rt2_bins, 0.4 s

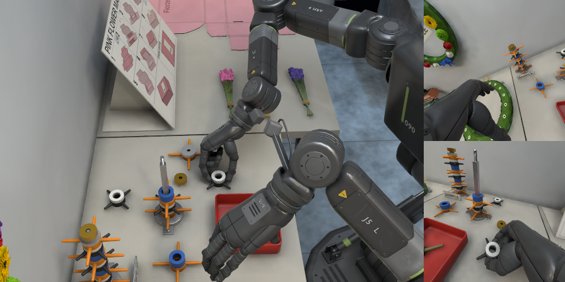R 506 -187 17, 18 47 -87, 93 -36 1, 20, tips 15 21 125, 15 69 125, 7 44 74, -10 41 66, -22 39 59. L 599 146 239, 0 0 -100, -100 0 0, 96, tips 15 12 123, 21 -106 124, 4 -106 125, -13 -107 122, -28 -104 102. Camera 811 560 973, -25 -65 -72, -93 37 -1

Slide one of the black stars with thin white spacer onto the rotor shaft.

0 128 129 134 128 128 128 246 129 134 127 129 122 127 128 128 125 128 128 124 128 128 125 128 128 128 128 128 128 0 128 128 128 128 128 128 128 128 128 128 128 128 128 128 128
